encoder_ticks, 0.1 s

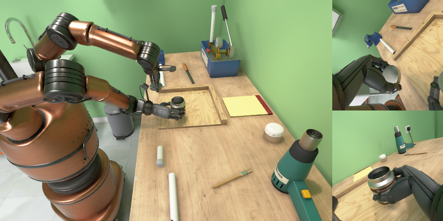R joints 7 66 20 103 14 -67 36, 642 -30 70, 75 56 -34, 60 -80 -1, 57, tips 15 5 104, 17 74 105, 3 75 105, -11 74 102. L joints -45 70 -47 62 -10 79 112, 557 56 137, -1 0 -100, 3 -100 0, 51, tips 13 -5 105, 17 -69 105, 3 -70 105, -10 -66 102. Torso joints 148. Camera 612 -668 573, -3 78 -63, 100 -3 -7
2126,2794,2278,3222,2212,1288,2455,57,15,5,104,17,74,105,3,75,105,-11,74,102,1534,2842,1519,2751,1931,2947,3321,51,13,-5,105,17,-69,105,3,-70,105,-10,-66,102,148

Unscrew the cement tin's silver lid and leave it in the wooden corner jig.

2155,2793,2265,3148,2191,1367,2455,42,19,58,82,17,40,98,4,57,102,-10,66,102,1516,2833,1528,2789,1897,2865,3266,36,14,-21,104,17,-59,105,4,-64,104,-10,-64,102,148
